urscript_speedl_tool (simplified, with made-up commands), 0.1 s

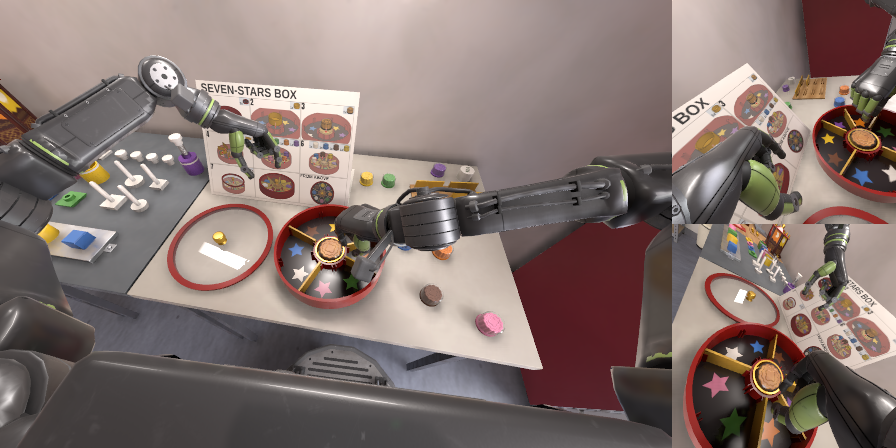R 31 421 252, -3 100 5, -69 -6 72, 7, tips 15 31 124, 15 63 125, 7 43 73, -10 40 65, -22 39 58. L -169 343 421, 20 94 -29, -84 1 -54, 33, tips 15 -14 124, 15 -80 125, 6 -43 74, -10 -40 66, -22 -39 60. Base. Camera 503, 0 80 60, 100 0 0

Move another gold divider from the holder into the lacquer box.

right: speedl(in_tool([-0.236, -0.045, -0.014, 0.05, -0.03, 0.45]), a=5)
right: rq_move(234)
right: set_thumb([0.000, 0.000, 0.000])
right: set_index([0.000, 0.000, 0.000])
right: set_middle([0.000, 0.000, 0.000])
right: set_ring([0.000, 0.000, 0.000])
right: set_little([0.000, 0.000, 0.000])
left: speedl(in_tool([0.000, 0.000, 0.000, 0.00, 0.00, 0.00]), a=5)
left: rq_move(167)
left: set_thumb([0.000, 0.000, 0.000])
left: set_index([0.000, 0.000, 0.000])
left: set_middle([0.000, 0.000, 0.000])
left: set_ring([0.000, 0.000, 0.000])
left: set_little([0.000, 0.000, 0.000])
set_base([0.000, 0.000, 0.00])
